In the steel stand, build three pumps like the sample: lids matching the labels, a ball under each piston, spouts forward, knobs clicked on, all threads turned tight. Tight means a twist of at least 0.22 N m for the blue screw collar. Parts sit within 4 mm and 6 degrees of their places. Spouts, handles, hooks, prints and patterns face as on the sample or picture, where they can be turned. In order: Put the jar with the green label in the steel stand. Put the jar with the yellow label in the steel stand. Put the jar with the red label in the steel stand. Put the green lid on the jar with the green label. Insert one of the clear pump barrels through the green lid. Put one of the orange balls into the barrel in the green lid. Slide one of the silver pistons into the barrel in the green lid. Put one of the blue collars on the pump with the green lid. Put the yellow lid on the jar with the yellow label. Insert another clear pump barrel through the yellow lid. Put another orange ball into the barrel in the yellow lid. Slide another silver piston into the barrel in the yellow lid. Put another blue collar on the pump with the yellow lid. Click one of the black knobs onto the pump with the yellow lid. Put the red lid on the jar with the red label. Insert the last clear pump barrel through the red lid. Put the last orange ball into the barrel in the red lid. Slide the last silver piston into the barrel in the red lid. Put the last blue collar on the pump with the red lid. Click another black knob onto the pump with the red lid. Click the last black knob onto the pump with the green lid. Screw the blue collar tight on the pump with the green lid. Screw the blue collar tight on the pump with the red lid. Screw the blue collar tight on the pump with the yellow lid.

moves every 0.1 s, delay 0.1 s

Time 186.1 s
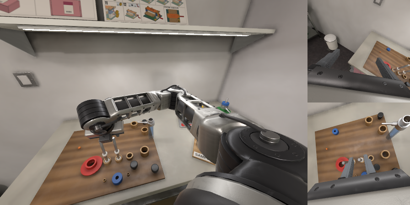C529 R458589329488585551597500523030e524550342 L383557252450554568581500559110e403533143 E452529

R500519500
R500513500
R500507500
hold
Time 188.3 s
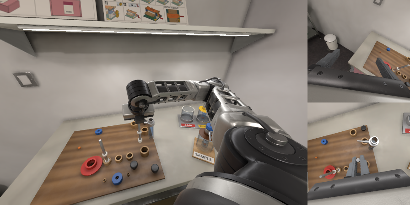C529 R486581346487585551597501523011e561543340 L383557252451554568581500559110e403533143 E452529

R547486527
R547486527
R547485527
R547485528e534500468
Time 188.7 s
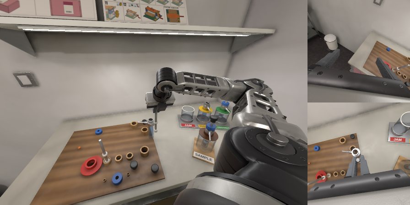C529 R507575357487585551597500523011e585541327 L383557252451554568581500559110e403533143 E452529

R547486527e528504470
R546487527
R547486527
R547485527
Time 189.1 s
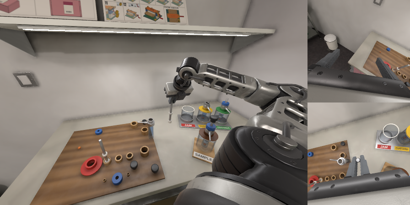C529 R527569369487585550597501523011e597542313 L383557252450554568581500559110e403533143 E452529

R547486527
R547486527e506502489
R547486527e503504494
R547486527e501503499
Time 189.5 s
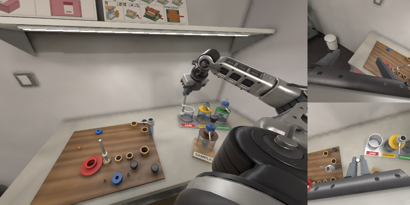C529 R548562381487585550597501523011e602542306 L383557252450554568581500559110e403533143 E452529

R547487527
R547487527
R547487527
R547489528
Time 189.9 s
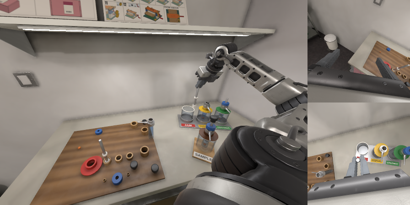C529 R569557393487585550597501523011e602542306 L383557252450554568581500559110e403533143 E452529

R547491528
R544496527e486498521
R539501524e484499520
R525508516
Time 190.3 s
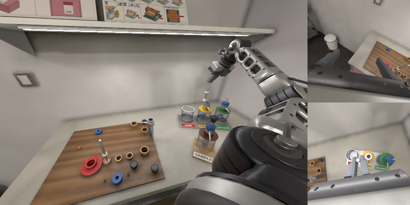C529 R589553404487585550597501523011e597541314 L383557252450554568581500559110e403533143 E452529

R512512507
R504508502
R501503501
hold
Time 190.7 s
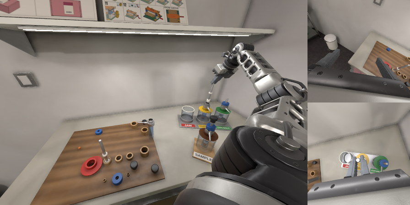C529 R597557409488585551597500523011e595541316 L383558252450554568581500559110e403533143 E452529

hold
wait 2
R499499500
hold
hold
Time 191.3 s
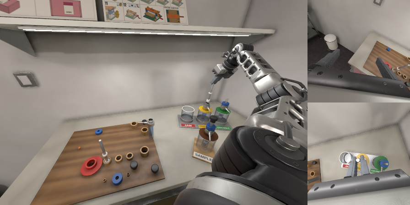C529 R597557409488585551597500523011e595541316 L383558252450554568581500559110e403533143 E452529

hold
R500505500
R500510499
R500510499
R500508499
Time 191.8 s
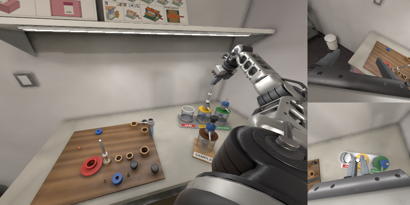C529 R596559409488585551597500523011e596541315 L383558252450554568581500559110e403533143 E452529

R500505500
hold
hold
hold
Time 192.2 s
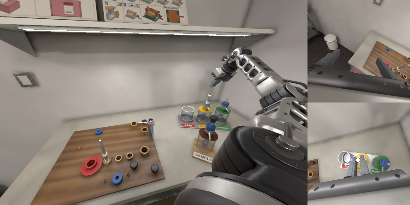C529 R596562409488585551597500523011e597541314 L383558252450554568581500559110e403533143 E452529

R500510500
R500521500
R500530500
R500536500
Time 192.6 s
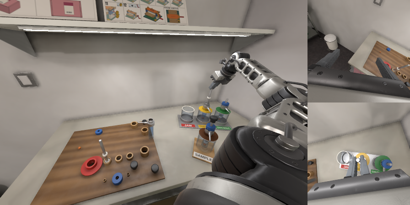C528 R596567409488585551597500523011e598542313 L383558252450554568581500559110e403533143 E452529

R500539500
R500538500e503507494
R500531500e501508497
R500523500
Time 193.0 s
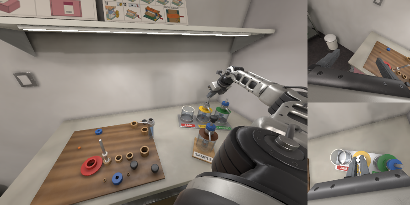C528 R596583409488585551597500523011e600543309 L383557252450554568581500559110e403533143 E452529

R500515500
R500511500
R500506500
hold
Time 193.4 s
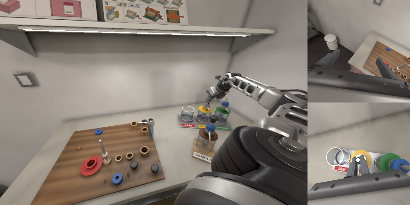C528 R596589409488585551597500523011e600545309 L383558252450554568581500559110e403533143 E452529

hold
R500503500499500500517
hold
hold
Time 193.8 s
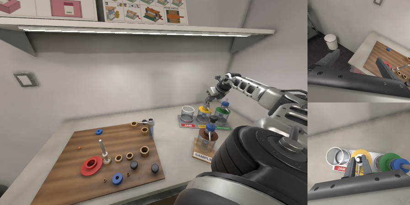C528 R596590409488585551597500523028e600545309 L383558252450554568581500559110e403533143 E452529

hold
hold
hold
hold
R500488500
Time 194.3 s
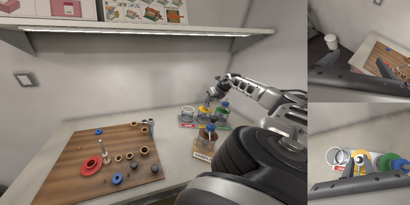C529 R596590409488585551597500523028e600545309 L383558252450554568581500559110e403533143 E452529

R499476500
R496473498500499500500
R490476496500498500535
R476484490499497499500
